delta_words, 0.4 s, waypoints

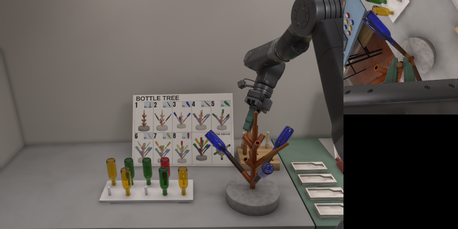R 236 483 1050, -43 81 -40, 49 58 65, 9. Base. Camera 712, -2 37 93, 100 5 0

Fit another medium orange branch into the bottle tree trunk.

R down 15 near 13 tipaway 0 close 3 B500500500
